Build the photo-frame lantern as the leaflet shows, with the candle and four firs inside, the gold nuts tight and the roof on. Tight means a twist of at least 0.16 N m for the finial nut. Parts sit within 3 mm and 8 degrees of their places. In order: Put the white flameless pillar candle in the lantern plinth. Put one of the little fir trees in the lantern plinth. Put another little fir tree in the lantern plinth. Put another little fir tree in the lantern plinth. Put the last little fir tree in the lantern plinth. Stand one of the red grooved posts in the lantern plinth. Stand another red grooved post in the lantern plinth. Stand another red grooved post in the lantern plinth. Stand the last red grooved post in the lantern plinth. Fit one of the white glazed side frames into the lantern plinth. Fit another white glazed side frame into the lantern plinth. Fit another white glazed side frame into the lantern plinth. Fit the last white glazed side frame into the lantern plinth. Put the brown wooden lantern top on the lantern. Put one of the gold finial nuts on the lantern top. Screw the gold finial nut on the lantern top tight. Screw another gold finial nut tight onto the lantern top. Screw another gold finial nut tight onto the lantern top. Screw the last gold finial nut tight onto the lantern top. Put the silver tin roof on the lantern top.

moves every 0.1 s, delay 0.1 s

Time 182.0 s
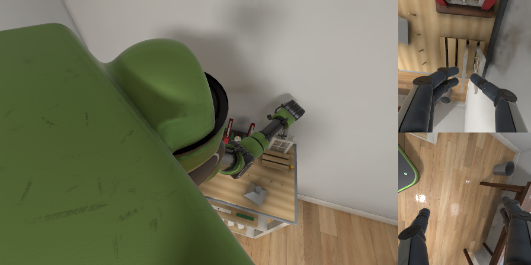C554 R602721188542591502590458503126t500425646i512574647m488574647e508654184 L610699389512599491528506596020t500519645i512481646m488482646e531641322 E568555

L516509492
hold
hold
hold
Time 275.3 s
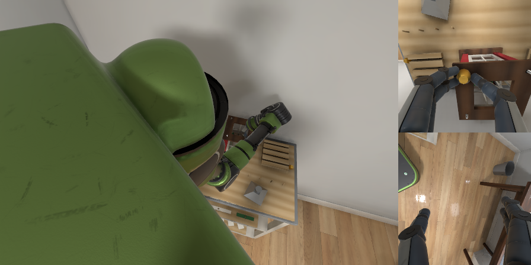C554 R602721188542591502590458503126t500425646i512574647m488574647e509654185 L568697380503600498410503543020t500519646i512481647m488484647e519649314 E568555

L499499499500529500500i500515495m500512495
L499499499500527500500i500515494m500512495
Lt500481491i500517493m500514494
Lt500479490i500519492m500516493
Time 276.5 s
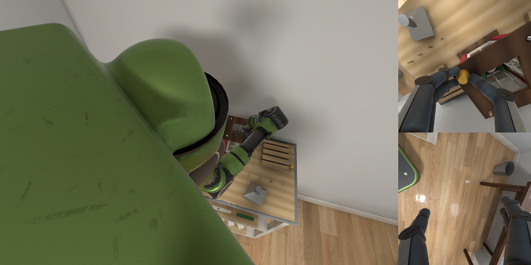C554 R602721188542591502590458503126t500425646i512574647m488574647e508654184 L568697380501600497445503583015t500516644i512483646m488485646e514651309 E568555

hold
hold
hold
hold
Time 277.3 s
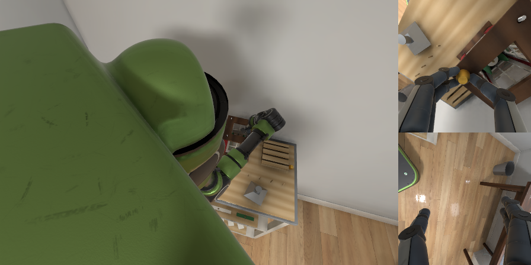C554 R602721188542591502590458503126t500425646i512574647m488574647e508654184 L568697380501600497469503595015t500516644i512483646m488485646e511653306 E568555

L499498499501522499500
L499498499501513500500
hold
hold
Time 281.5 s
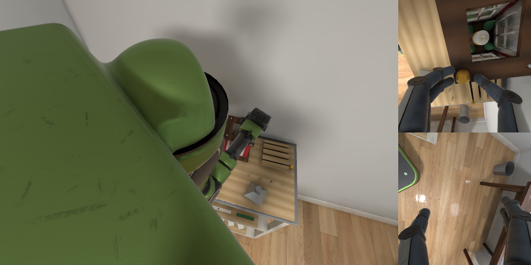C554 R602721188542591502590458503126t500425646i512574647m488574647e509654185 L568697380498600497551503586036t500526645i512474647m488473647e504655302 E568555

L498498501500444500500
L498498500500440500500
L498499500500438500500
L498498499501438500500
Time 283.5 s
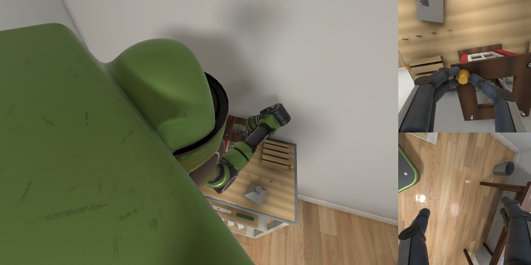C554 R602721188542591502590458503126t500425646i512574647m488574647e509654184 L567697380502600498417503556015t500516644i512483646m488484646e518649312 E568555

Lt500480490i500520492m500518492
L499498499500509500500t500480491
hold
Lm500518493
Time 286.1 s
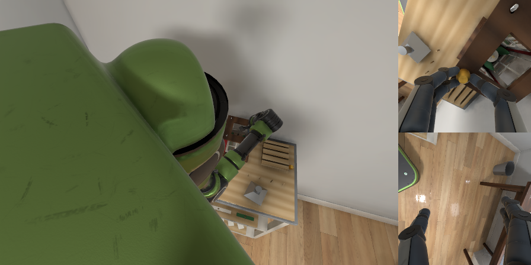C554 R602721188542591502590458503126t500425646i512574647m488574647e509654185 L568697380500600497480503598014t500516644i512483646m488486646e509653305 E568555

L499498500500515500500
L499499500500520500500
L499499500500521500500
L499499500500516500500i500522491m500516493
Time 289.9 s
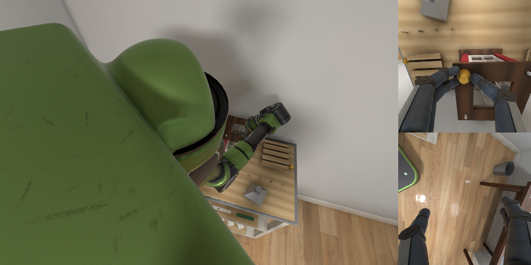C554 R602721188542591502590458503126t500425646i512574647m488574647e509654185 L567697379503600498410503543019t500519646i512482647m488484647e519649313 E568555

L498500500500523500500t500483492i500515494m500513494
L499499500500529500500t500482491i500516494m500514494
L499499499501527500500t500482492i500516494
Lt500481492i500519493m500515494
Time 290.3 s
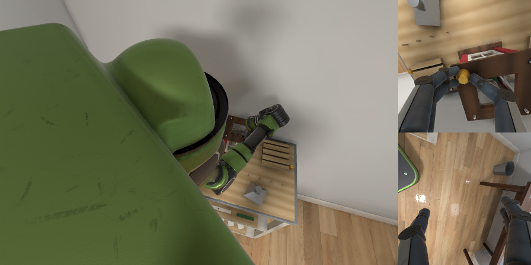C554 R602721188542591502590458503126t500425646i512574647m488574647e508654184 L566697379502600497422503562015t500516644i512483647m488486646e517650311 E568555

Lt500480490i500521491m500516493
hold
hold
Lt500480491
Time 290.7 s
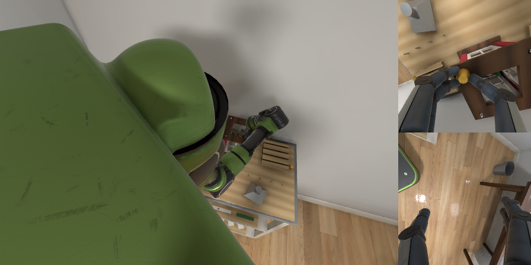C554 R602721188542591502590458503126t500425646i512574647m488574647e508654184 L567697379502600498429503570014t500516644i512482647m488487646e515651309 E568555

L498498499500502500500
L499498499500510500500
L499498499500520500500
L499498499500528500500
L499498499500530500500
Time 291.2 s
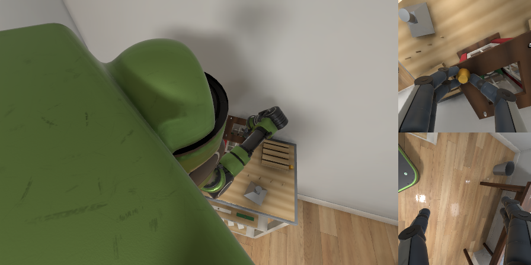C554 R602721188542591502590458503126t500425646i512574647m488574647e508654184 L567697379502600498438503578014t500516644i512482647m488487645e514651309 E568555

L498498499500523500500i500523490m500513494
Lt500481491i500524490m500510496
L498499499
Li500525489m500506497
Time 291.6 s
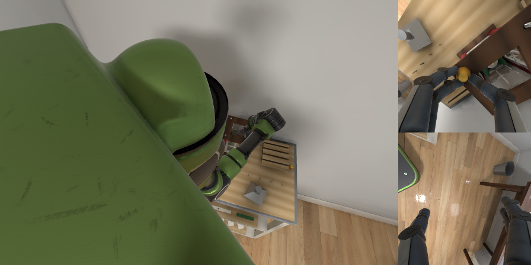C554 R602721188542591502590458503126t500425646i512574647m488574647e508654185 L567697380501600497457503590011t500515644i512481647m488492644e511653307 E568555

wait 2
Lt500490496i500514495m500503499
Lt500501500i500501500m500501500
Lt500502500i500499500m500499500
Lt500503500i500498500m500497500
Lt500503500i500497500m500496500
Lt500508501i500493500m500487501
Li500494499m500483502
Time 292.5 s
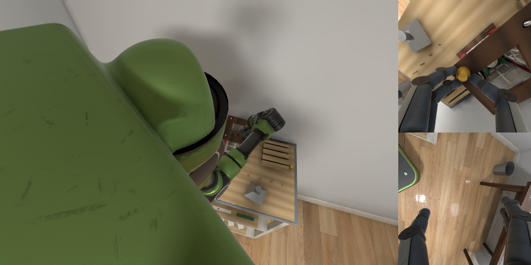C554 R602721188542591502590458503126t500425646i512574647m488574647e509654185 L567697380501600497458503591017t500518644i512477647m488489644e511653306 E568555

Lt500507501i500497499m500482502
Lt500504501i500500499m500491501
Lm500498501
L500499500500492499500i500501500
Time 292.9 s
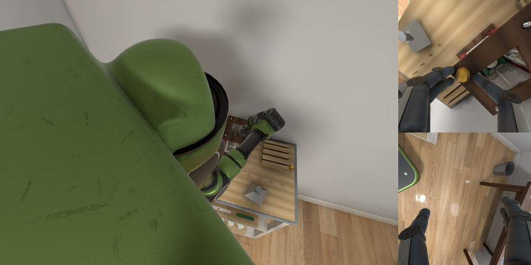C554 R602721188542591502590458503126t500425646i512574647m488574647e509654185 L567697380501600497458503591036t500526645i512473647m488472646e511653306 E568555

L500499501500478499500
L499499501500473500500t500495500i500505500m500505500
L499498501500478500500m500505500
Li500505500m500505500
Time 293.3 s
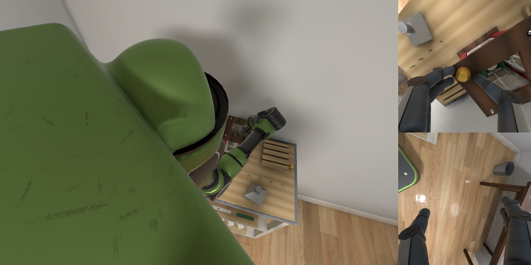C554 R602721188542591502590458503126t500425646i512574647m488574647e509654185 L567697380502600497444504583035t500526645i512474646m488474647e513652308 E568555

Lt500495500i500505500m500505500
L499499500t500496500i500501500m500505500
Lt500495500i500499500m500505500
Lt500495500i500499500m500505500
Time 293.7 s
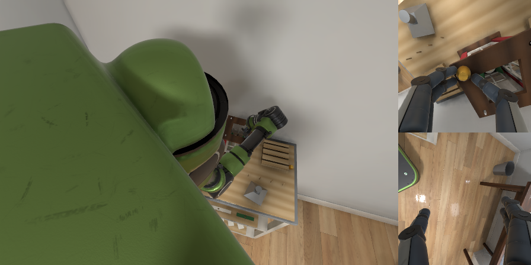C554 R602721188542591502590458503126t500425646i512574647m488574647e509654185 L567697380502600497436504577023t500520645i512478647m488480647e514651309 E568555

Lt500495500m500505500
Lt500495500m500505500
Lt500501500m500505500
Lm500505500
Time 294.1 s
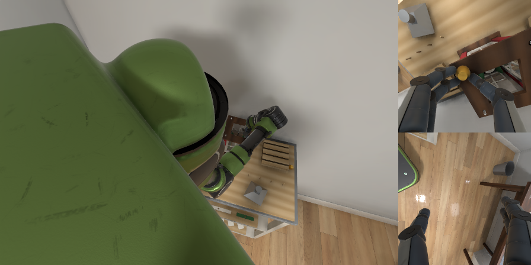C554 R602721188542591502590458503126t500425646i512574647m488574647e509654185 L567697380502600497436504577017t500515646i512477647m488486647e515651309 E568555

Lm500505500
Lm500505500
Lm500506500
L499499499t500497499i500504499m500503499
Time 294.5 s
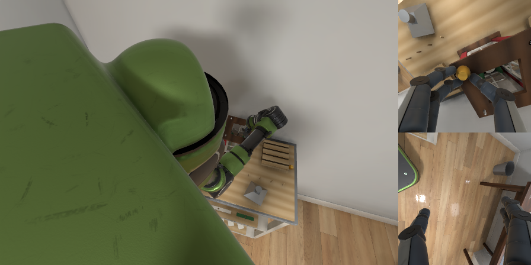C554 R602721188542591502590458503126t500425646i512574647m488574647e509654185 L567697380502600497436504577016t500517646i512476647m488491647e514651309 E568555

Lt500490497i500509498m500506497
Lt500488495i500510497m500507496
Lt500488495i500511497m500507496
Lt500487494i500513496m500506497
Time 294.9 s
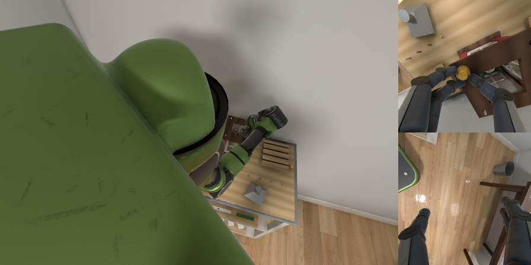C554 R602721188542591502590458503126t500425646i512574647m488574647e509654184 L567697380502600497436504577010t500514645i512478647m488496645e514651309 E568555

L499499498t500486494i500516495
Lt500483492i500518493m500503499
Lt500481491i500520493m500503499
Lt500480490i500521492m500508496
hold
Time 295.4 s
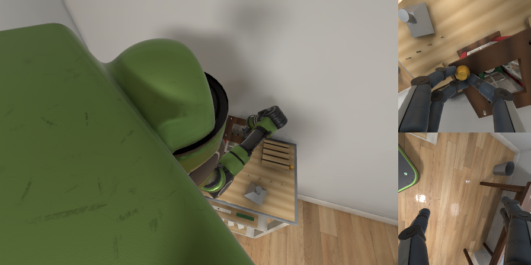C554 R602721188542591502590458503126t500425646i512574647m488574647e509654184 L567697380502600497436504577005t500512644i512478647m488502642e514651309 E568555

Li500522492m500508496
Lt500485493i500517494m500504497
Lt500495498i500506499m500501500
Lt500501500i500499500m500498501
Lt500502500i500498500m500497501
Lt500503500i500497500m500496500
Lt500503500i500496500m500495500
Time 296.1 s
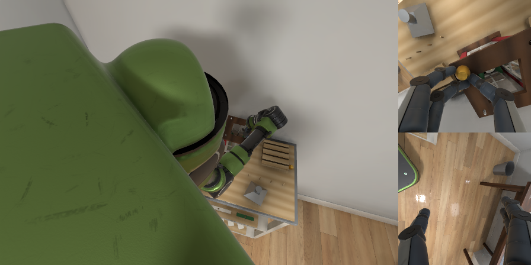C554 R602721188542591502590458503126t500425646i512574647m488574647e509654184 L567697380502600497436504577008t500515644i512476647m488503642e514651309 E568555

Lt500513500i500489500m500472503
Lt500516501i500492500m500468504
Lt500512501i500496500m500468503
L499499499t500504501i500502500m500482502
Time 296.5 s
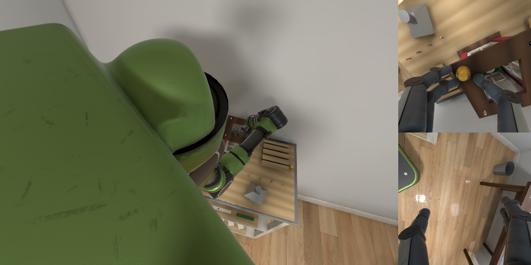C554 R602721188542591502590458503126t500425646i512574647m488574647e509654185 L567697380502600497436504577037t500528645i512468647m488479645e514651309 E568555

Li500504500m500496501
Lt500499500m500503501
hold
hold
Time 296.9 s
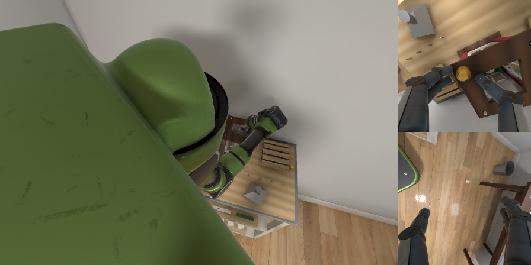C554 R602721188542591502590458503126t500425646i512574647m488574647e509654185 L567697380502600497436504577041t500529646i512471647m488470646e514651309 E568555

hold
L496498496i500501500
L494498493t500495499i500504499m500503499
L494498492t500497500i500504500m500503500
Lt500495500i500505500m500505500
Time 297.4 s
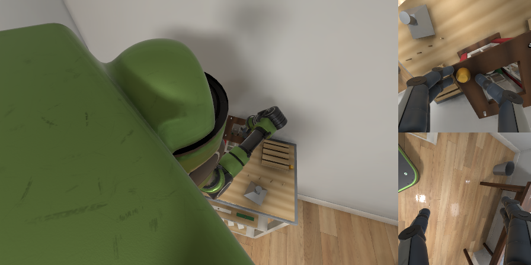C554 R602721188542591502590458503126t500425646i512574647m488574647e509654185 L566697379502600497436504577037t500527645i512473647m488473646e514652308 E568555

Lt500496500i500505500
Lt500496500i500505500m500504500
Lt500496500i500505500m500505500
Lt500496500i500505500
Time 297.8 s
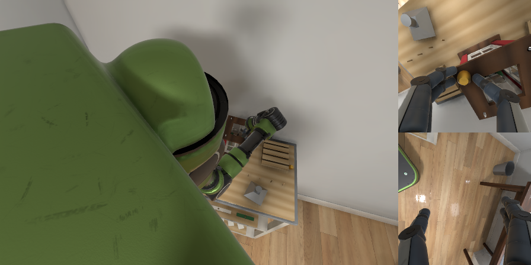C554 R602721188542591502590458503126t500425646i512574647m488574647e509654185 L565696378502600497436504577027t500522645i512478647m488477646e513652308 E568555

Lt500496500i500505500m500505500
Lt500496500i500505500m500505500
Lt500501500i500505500m500505500
Li500505500m500500501
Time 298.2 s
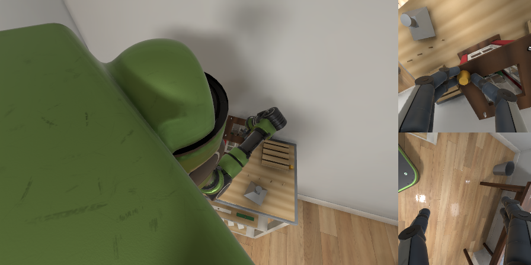C554 R602721188542591502590458503126t500425646i512574647m488574647e509654185 L565696378502600497436504577019t500519646i512484647m488482647e513652308 E568555

Lt500495499i500504499m500504499
Lt500484494i500509496m500510496
Lt500481492i500513494m500514494
Lt500483493m500513495
L499499499t500483493i500513494m500513495
Lt500484494i500513495
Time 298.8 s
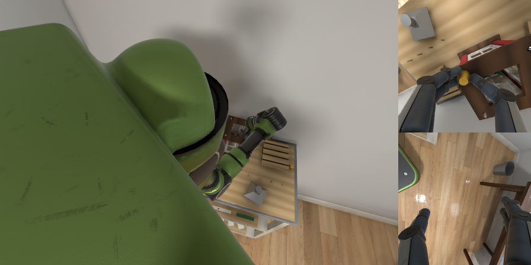C554 R602721188542591502590458503126t500425646i512574647m488574647e509654185 L565697378502600497436504577015t500518645i512486646m488483646e513652307 E568555

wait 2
L499499500501508500500
L499499500501516500500
L499499500501522500500
L499499500500523500500
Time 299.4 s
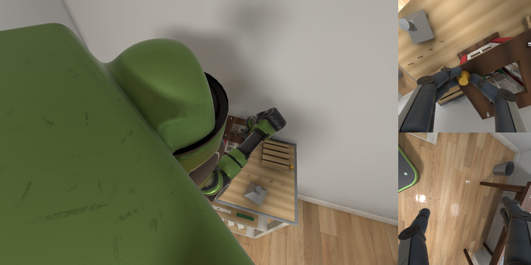C554 R602721188542591502590458503126t500425646i512574647m488574647e509654185 L565697378502600498443503582015t500517645i512486646m488483646e512652307 E568555

L499499500500518500500t500482492i500514494m500515494
Lt500480491i500516493m500517493
Lt500478489i500518492m500519492
Lt500478490
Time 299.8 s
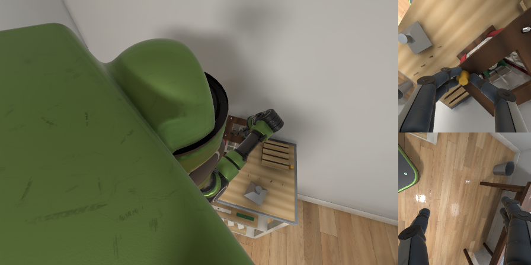C554 R602721188542591502590458503126t500425646i512574647m488574647e509654185 L565697378501600497459503591014t500517644i512486646m488484646e510653305 E568555

hold
hold
L499499499500508500500
L499499500500514500500
L499499500500520500500
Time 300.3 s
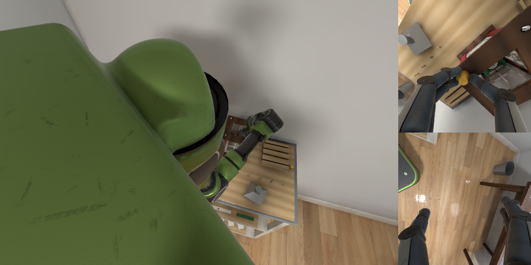C554 R602721188542591502590458503126t500425646i512574647m488574647e509654185 L565697378501600497462503592014t500516644i512487646m488484646e510653305 E568555

L499499500501521500500
L499499499501517500500
hold
hold
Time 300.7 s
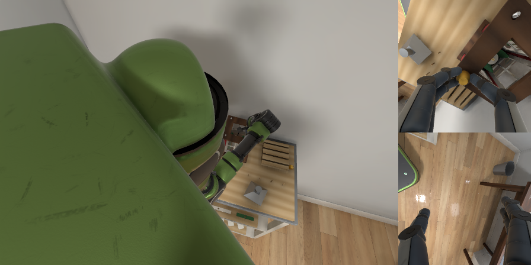C554 R602721188542591502590458503126t500425646i512574647m488574647e509654185 L565697379501600497480503598014t500516644i512487646m488484646e508654303 E568555

hold
hold
L499499500500508500500
L499499500500515500500
L499499500500521500500
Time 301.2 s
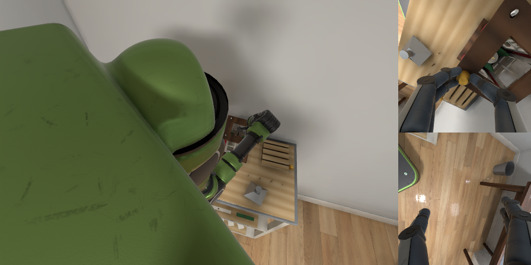C554 R602721188542591502590458503126t500425646i512574647m488574647e509654185 L565697379501600497483503598014t500516644i512486646m488484646e507654303 E568555

L499499500500522500500
L499499499500517500500
hold
hold
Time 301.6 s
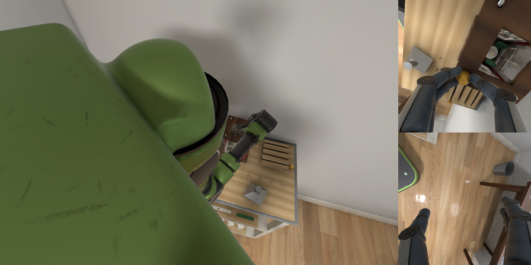C554 R602721188542591502590458503126t500425646i512574647m488574647e509654185 L565697379500600497503503600014t500517644i512487646m488483646e505655302 E568555

hold
hold
Lt500483493i500512495m500516494
Lt500494498i500504498m500506498
Lt500501500i500499500m500499500
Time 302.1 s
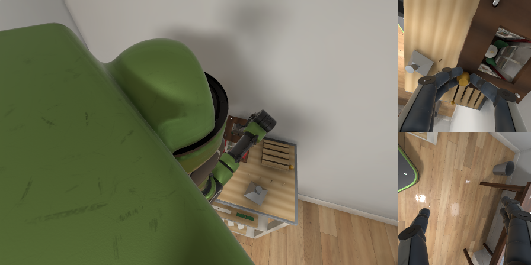C554 R603721188542591502590458503126t500425646i512574647m488574647e509654185 L565697379500600497507503600015t500517644i512487646m488482647e505655302 E568555

Lt500502500i500498500m500498500
Lt500503500i500497500m500497500
Lt500504500i500496500m500496500
Lt500510500i500487500m500492500
Li500485500m500494500
Lt500505501i500490501
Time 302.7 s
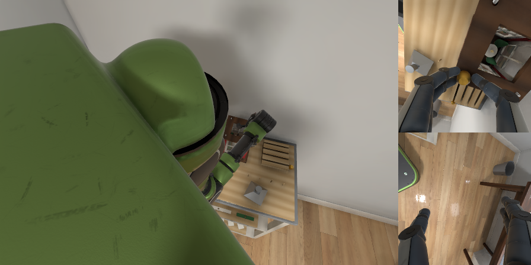C554 R602721188542591502590458503126t500425646i512574647m488574647e509654185 L565697379500600497507503600026t500523645i512482646m488477647e505655302 E568555

Li500497501
L499499500
Li500501500
L499497500
L499488499
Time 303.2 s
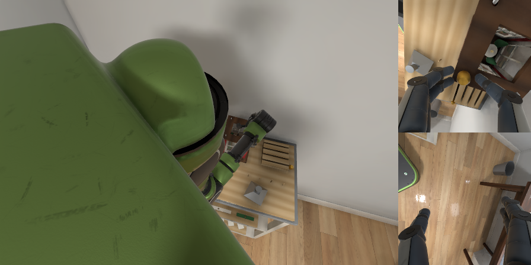C554 R602721188542591502590458503126t500425646i512574647m488574647e509654185 L565697379500600497507503600038t500528646i512473647m488473647e505655302 E568555

L497479498500498500500
L485476495500490500500
L470480491501481500500
L452488487501476500500
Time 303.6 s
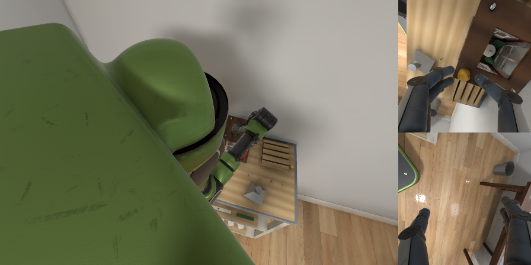C554 R602721188542591502590458503126t500425646i512574647m488574647e509654185 L565692378500600497505503600037t500528646i512473647m488473647e505655302 E568555

L440494484501475500500
L432498482500476500500
L429501481500477500500
L428503480500478500500
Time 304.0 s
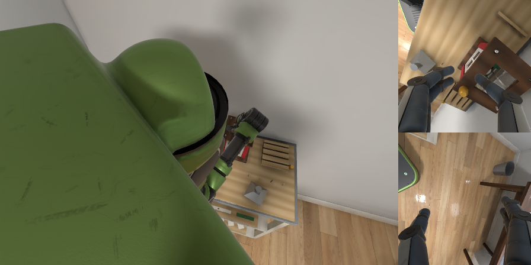C554 R602721188542591502590458503126t500425646i512574647m488574647e509654185 L548689374501600498479502598037t500528646i512473647m488473647e498656295 E568555

L429506480500478501500
L430508480499479501500
L430510481499480501500
L430513481499480501500
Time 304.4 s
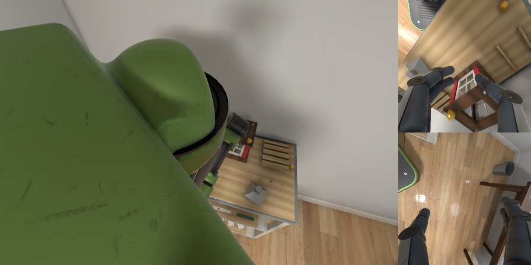C554 R603721188542591502590458503126t500425646i512574647m488574647e509654185 L526691369502600498457503590037t500528646i512473647m488473647e489657283 E568555

L430516481499481501500
L431520481499481502500
L433524480499481502500
L435529479499481502500
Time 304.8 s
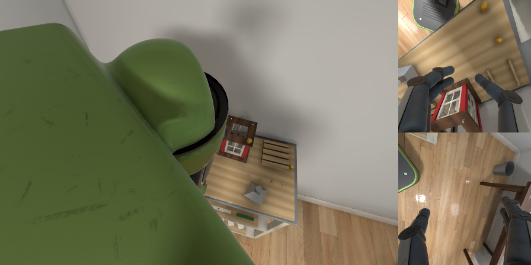C554 R603721188542591502590458503126t500425646i512574647m488574647e509654185 L505695363502600497439504579037t500528646i512473647m488473647e486655271 E568555

L438533479499481501500
L441538478500482501500
L445541477500482501500
L449546476501483501500
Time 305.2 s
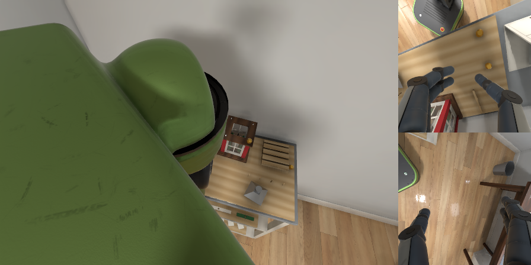C554 R603721188542591502590458503126t500425646i512574647m488574647e509654185 L485705357502600496424504564037t500528646i512473647m488473647e490653262 E568555

L454548477501484501500
L462549479501485500500
L470547483501486500500
L479543488501488500500
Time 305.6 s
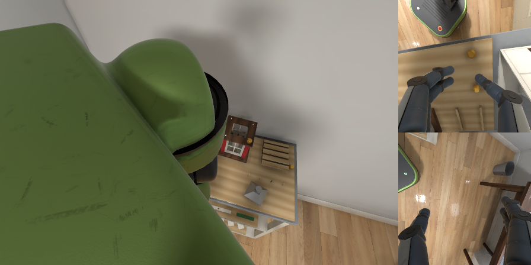C554 R603721188542591502590458503126t500425646i512574647m488574647e509654185 L470719350503600497413504550037t500528646i512473647m488473647e496652258 E568555

L486537492501490501500
L493525496
hold
L499505499
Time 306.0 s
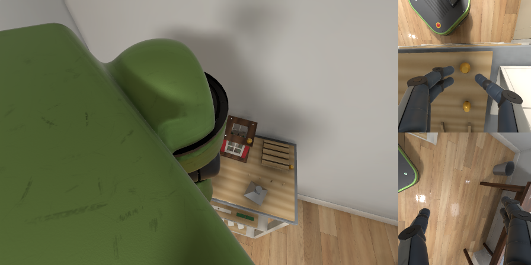C554 R603721188542591502590458503126t500425646i512574647m488574647e509654185 L464732346503600498408504539037t500528646i512473647m488473647e499652260 E568555

hold
hold
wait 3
L500500501
hold
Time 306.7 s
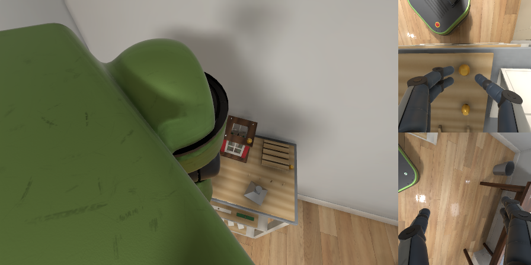C554 R603721188542591502590458503126t500425646i512574647m488574647e509654185 L464733346503600499408503538037t500528646i512473647m488473647e499652260 E568555

hold
hold
L500500500
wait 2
L499507500
L499513499
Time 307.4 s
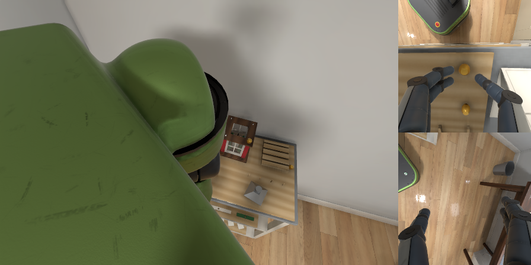C554 R603721188542591502590458503126t500425646i512574647m488574647e509654185 L464733347503600499408503538037t500528646i512473647m488473647e498652260 E568555

L499518499500499499500
L500518499
L500516500
L500513500
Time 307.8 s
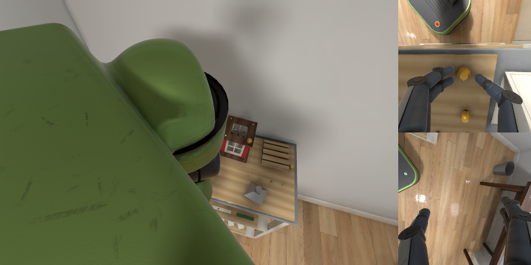C554 R603721188542591502590458503126t500425646i512574647m488574647e509654185 L464738346503600498407504538037t500528646i512473647m488473647e498653262 E568555

hold
L499504499
hold
Lt500495500i500505500m500505500
